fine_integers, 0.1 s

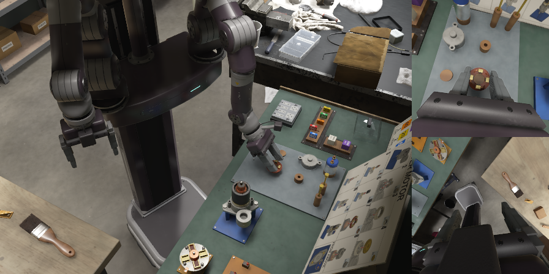R 284 -332 354, 0 0 -100, -26 -97 0, 94. L 413 203 40, 56 25 -79, 41 -91 0, 43. Base. Camera 1002 -486 1119, -56 39 -73, 60 80 -4
28404,-33200,35429,31122,-4138,-61,9400,41255,20273,4023,-27891,-5941,-9589,4339,0,0,0

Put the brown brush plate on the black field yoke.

28382,-33202,35443,31127,-4138,-45,9400,42134,17764,7261,-27886,-5942,-9584,3850,3,-7,-2
